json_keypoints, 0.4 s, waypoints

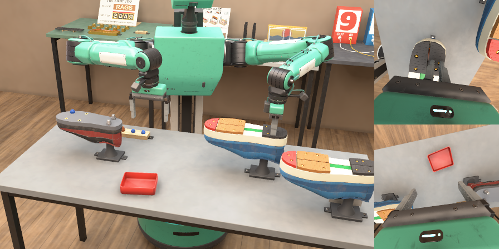R 651 -154 284, 1 -1 -100, -24 -97 0, 110. L 622 305 213, 0 0 -100, 97 -25 0, 13. Base. Camera 1942 -64 907, -89 3 -45, 2 100 2
{"right": {"points": [650.7, -153.7, 403.7, 667.0, -91.3, 283.4, 635.9, -217.3, 283.9]}, "left": {"points": [622.3, 304.6, 333.1, 638.2, 301.0, 213.2, 606.6, 309.0, 213.1]}, "base": [0.0, 0.0, 0.000]}

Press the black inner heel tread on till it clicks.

{"right": {"points": [650.9, -153.9, 403.3, 667.1, -91.4, 283.1, 636.1, -217.7, 283.6]}, "left": {"points": [622.2, 304.8, 309.7, 637.4, 301.3, 189.7, 605.7, 309.3, 189.8]}, "base": [0.1, 0.0, 0.000]}
